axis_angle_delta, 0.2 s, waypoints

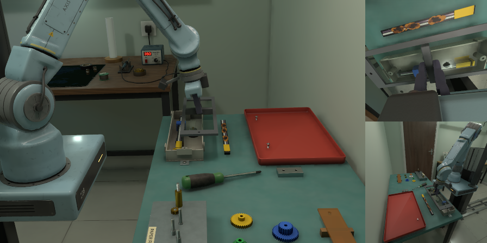R 462 253 96, 18 0 -98, 0 -100 0, 13. Base. Camera 481 -853 498, -6 93 -37, 100 4 -5

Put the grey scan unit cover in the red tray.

position: 6.7 -0.5 0.6; rotation: 0.20 -0.23 0.95 0.7; gripper: 0.0
base: 0.0 0.0 0.0
